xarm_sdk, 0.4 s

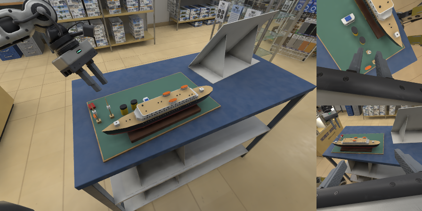R 339 -323 331, 55 74 -40, 82 -57 8, 110. L 432 282 165, -1 -47 -88, -100 3 0, 28. Base. Head 13 46. Camera 118 18 444, 68 16 -72, 22 -97 0
right.set_servo_cartesian([339.1, -323.1, 330.9, 168.1, -66.0, 66.3])
right.set_gripper_position(850)
left.set_servo_cartesian([431.6, 282.0, 164.6, 180.0, -28.3, -91.7])
left.set_gripper_position(219)
base.move(0.0, 0.0, 0.0)
head.move(13.0, 46.1)

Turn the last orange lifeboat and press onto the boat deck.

right.set_servo_cartesian([339.0, -322.8, 331.0, 168.1, -66.0, 66.3])
left.set_servo_cartesian([423.4, 304.1, 150.8, 179.8, -30.0, -108.8])
